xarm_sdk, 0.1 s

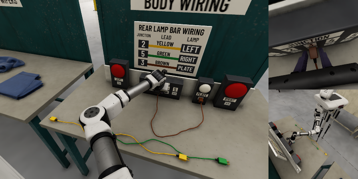R 911 222 60, 56 9 -82, 18 -98 1, 34. Base. Camera 246 41 604, 69 38 -62, 48 -88 0
arm.set_servo_cartesian([911.4, 222.4, 59.6, 179.2, -34.7, 10.7])
arm.set_gripper_position(261)
base.move(0.0, 0.0, 0.0)

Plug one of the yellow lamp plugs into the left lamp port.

arm.set_servo_cartesian([901.6, 221.5, 76.6, 179.2, -34.7, 11.2])
